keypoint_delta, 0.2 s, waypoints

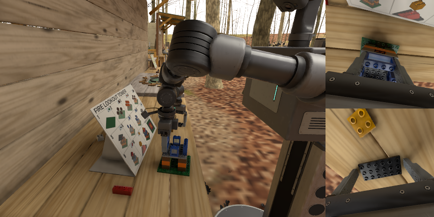R 85 463 1022, 0 100 0, -89 0 45, 110. L 17 385 635, 0 100 0, 18 0 98, 63. Base. Camera 1237, 0 34 94, 100 -1 0

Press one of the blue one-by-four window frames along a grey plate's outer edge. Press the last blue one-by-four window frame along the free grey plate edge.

R500500500 L500500500498500491501500510
